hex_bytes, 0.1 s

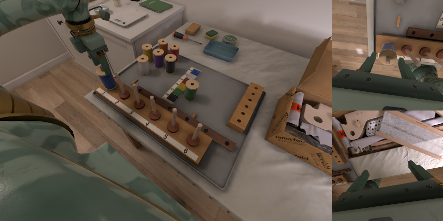R 583 138 -5, 0 100 0, 81 0 -59, 110. L -232 313 392, -1 100 0, 73 1 -68, 62. Base. Head 36 57. Camera 461, 0 84 54, 100 0 0

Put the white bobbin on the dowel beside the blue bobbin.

80080080080080080000089C8017AC800800800698800800800800800
